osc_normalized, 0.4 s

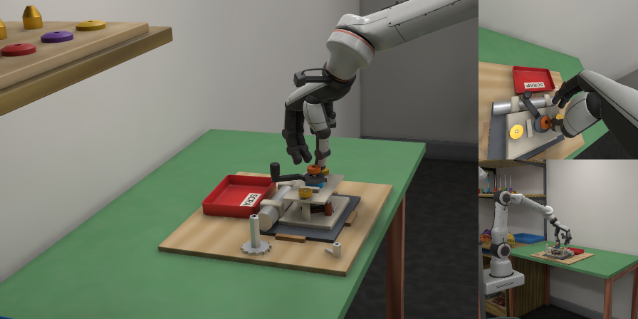R 611 -31 129, -1 1 -100, 87 -49 -1, 35, tips 15 37 176, 34 93 178, 9 93 178, -14 57 94, -30 56 84. Base. Camera -66 1254 659, 52 -78 -34, -84 -53 -6

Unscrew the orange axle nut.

[0.084, 0.140, 0.040, 0.000, 0.000, 0.000, 0.58, 0.025, 0.007, 0.003, 0.000, 0.000, 0.000, 0.000, 0.000, 0.000, 0.000, 0.000, 0.000, 0.000, 0.000, 0.000, 0.000, 0.000, 0.000]
